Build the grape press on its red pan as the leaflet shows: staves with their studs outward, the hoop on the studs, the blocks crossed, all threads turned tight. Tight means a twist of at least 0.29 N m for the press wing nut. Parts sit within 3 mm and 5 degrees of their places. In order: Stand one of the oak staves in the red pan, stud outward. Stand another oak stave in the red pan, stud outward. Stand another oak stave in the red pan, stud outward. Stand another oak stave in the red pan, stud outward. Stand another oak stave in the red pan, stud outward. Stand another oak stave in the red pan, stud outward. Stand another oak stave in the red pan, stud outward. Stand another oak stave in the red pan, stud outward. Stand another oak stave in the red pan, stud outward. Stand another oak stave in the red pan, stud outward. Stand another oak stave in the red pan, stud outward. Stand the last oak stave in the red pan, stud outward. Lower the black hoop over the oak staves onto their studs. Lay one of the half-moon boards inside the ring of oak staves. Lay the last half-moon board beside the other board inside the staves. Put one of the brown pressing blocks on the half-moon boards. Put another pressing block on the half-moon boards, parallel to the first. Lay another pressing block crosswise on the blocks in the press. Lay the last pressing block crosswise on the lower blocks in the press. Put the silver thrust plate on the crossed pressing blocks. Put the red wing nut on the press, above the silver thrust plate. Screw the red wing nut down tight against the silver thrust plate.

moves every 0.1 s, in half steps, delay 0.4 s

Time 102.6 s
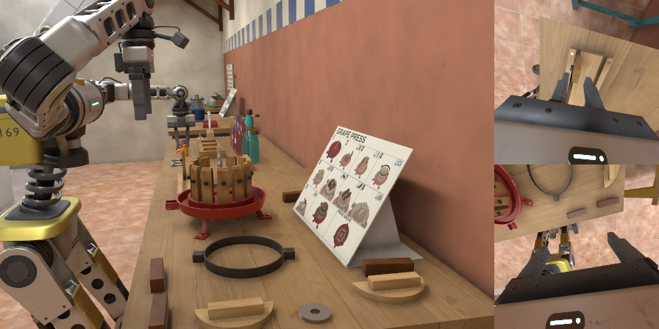C513 R447526463500600500513500401110e426504403 L432580678500600500599500515029e365520652

L500508500
hold
hold
L500498500
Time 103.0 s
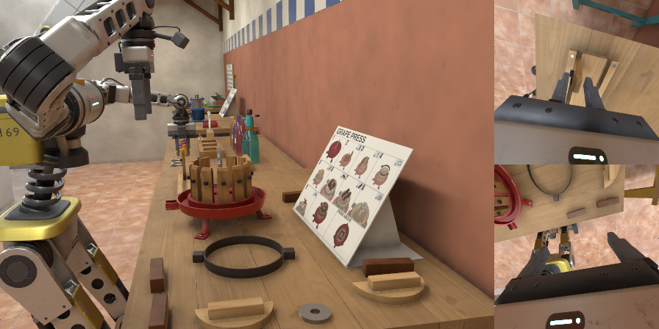C513 R448526464500600500513500401110e426504403 L432589678500600500599500515029e366521652

L500486500
L502470501
L501446498
L504428493500504500500
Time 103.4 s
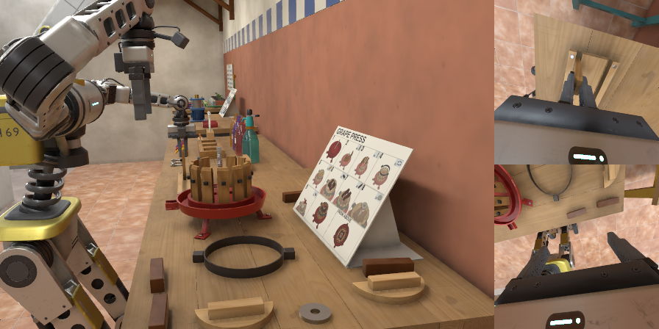C513 R447526463500600500513500401110e426504403 L432590678500600500599500515011e366521652

L513430466500516500500
L525446435500528500500
L540464405500540500500
L548478389499548502500
